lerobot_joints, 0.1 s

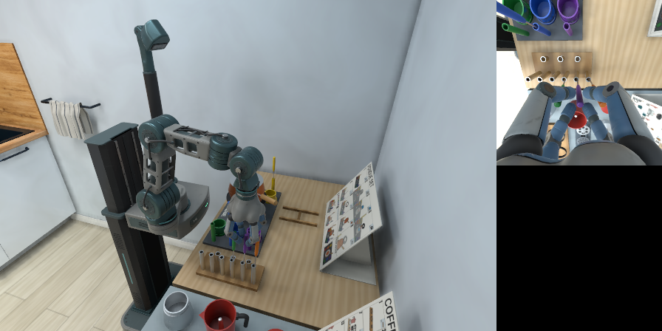R joints 67 -58 6 97 0 78 36, 465 -211 1071, -1 0 -100, 70 -72 -1, 24, tips 0 -21 157, 22 0 157, 0 21 157, -21 0 157. Torso joints 592. Base. Camera 656 -794 1671, -26 83 -49, 95 30 0
{"j1.pos": 67.3, "j2.pos": -57.9, "j3.pos": 5.9, "j4.pos": 96.7, "j5.pos": 0.5, "j6.pos": 78.2, "j7.pos": 35.9, "grip.pos": 15, "thumb_x.pos": 0.0, "thumb_y.pos": -21.4, "thumb_z.pos": 157.1, "index_x.pos": 21.9, "index_y.pos": 0.0, "index_z.pos": 157.2, "middle_x.pos": 0.0, "middle_y.pos": 21.4, "middle_z.pos": 157.4, "ring_x.pos": -21.4, "ring_y.pos": 0.0, "ring_z.pos": 157.0, "t1.pos": 591.6, "forward.pos": 0.0, "left.pos": 0.0, "turn_left.pos": 0.0}

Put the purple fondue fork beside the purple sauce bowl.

{"j1.pos": 67.4, "j2.pos": -58.1, "j3.pos": 8.2, "j4.pos": 99.7, "j5.pos": 0.9, "j6.pos": 74.6, "j7.pos": 35.6, "grip.pos": 15, "thumb_x.pos": 0.0, "thumb_y.pos": -21.4, "thumb_z.pos": 157.2, "index_x.pos": 22.6, "index_y.pos": 0.0, "index_z.pos": 157.0, "middle_x.pos": 0.0, "middle_y.pos": 21.6, "middle_z.pos": 157.1, "ring_x.pos": -21.5, "ring_y.pos": 0.0, "ring_z.pos": 157.0, "t1.pos": 591.6, "forward.pos": 0.0, "left.pos": 0.0, "turn_left.pos": 0.0}
